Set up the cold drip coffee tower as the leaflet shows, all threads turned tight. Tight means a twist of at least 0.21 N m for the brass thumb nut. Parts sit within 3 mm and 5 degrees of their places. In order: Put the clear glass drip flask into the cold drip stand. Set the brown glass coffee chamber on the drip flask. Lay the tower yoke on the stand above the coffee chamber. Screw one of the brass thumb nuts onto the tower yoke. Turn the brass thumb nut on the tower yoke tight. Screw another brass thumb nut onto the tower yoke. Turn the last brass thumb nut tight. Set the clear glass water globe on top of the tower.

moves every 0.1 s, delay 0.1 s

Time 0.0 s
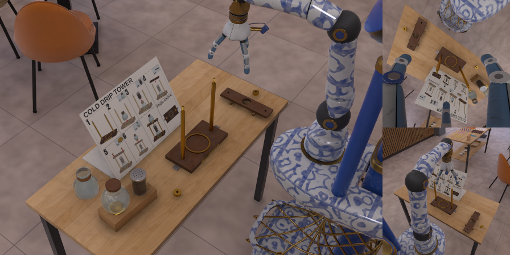C545 R541748586500600500445500416142t500418647i571541647m429541647e615693550

hold
B500502500
B502508500
B504517500
B505525500
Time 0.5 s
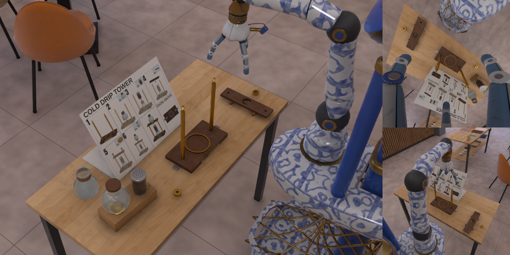C545 R539748583500600500445500416142t500418647i571541647m429541647e612693547

B507532500
B509539500
B510546500
B511551500
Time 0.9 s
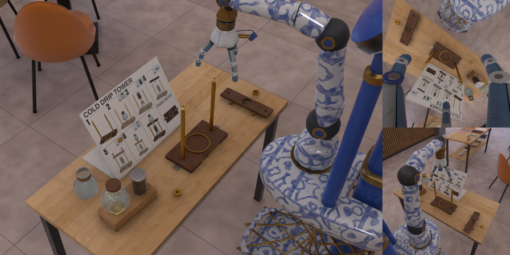C545 R527748572500600500445500416142t500418647i571541647m429541647e600693535

B512555499
B513559499
B513561500
B513561500
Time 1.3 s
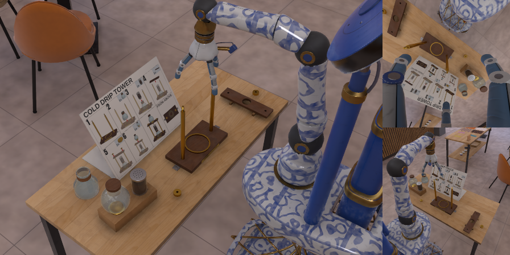C545 R508748554500600500445500417142t500418647i571541647m429541647e582693518

B513560500
B512558500
B512555500
B511551500
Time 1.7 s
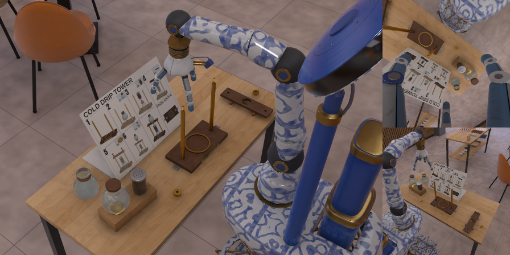C545 R490748536500600500445500417142t500418647i571541647m429541647e564693500

B510546500
B508540499
B507533499
B506525500
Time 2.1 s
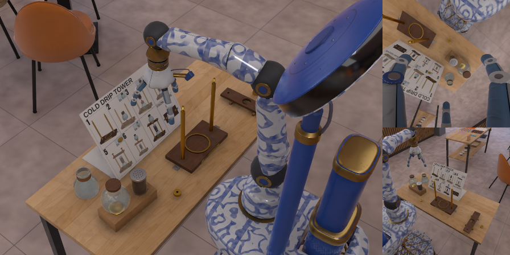C545 R478748524500600500445500417142t500418647i571541647m429541647e551693488

B504517500
B502509500
hold
hold
